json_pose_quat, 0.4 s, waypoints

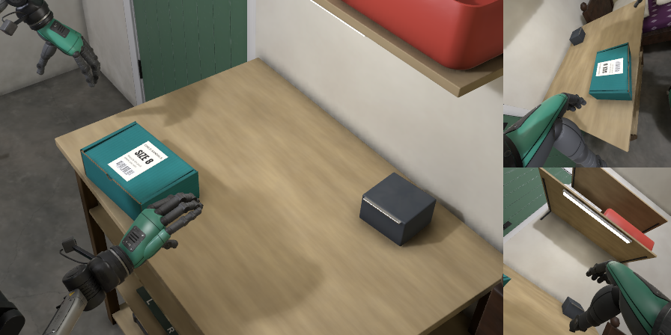R 430 -297 982, 87 0 -49, 49 1 87, 87, tips 15 -4 125, 21 98 126, 3 98 125, -12 98 122, -27 99 105. L 506 229 1001, -8 11 -99, -62 77 13, 96, tips 15 15 122, 21 -108 123, 4 -110 124, -13 -110 120, -28 -107 100. Base. Camera -83 -1066 1978, 49 54 -68, 74 -67 0
{"right": {"position": [0.430, -0.297, 0.982], "rotation": [0.360, 0.608, 0.613, 0.355], "gripper": 0.087, "thumb": [0.015, -0.004, 0.125], "index": [0.021, 0.098, 0.126], "middle": [0.003, 0.098, 0.125], "ring": [-0.012, 0.098, 0.122], "little": [-0.027, 0.099, 0.105]}, "left": {"position": [0.506, 0.229, 1.001], "rotation": [0.019, 0.333, -0.941, -0.064], "gripper": 0.096, "thumb": [0.015, 0.015, 0.122], "index": [0.021, -0.108, 0.123], "middle": [0.004, -0.110, 0.124], "ring": [-0.013, -0.110, 0.120], "little": [-0.028, -0.107, 0.100]}, "base": [0.000, 0.000, 0.000]}

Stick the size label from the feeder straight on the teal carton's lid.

{"done": true}
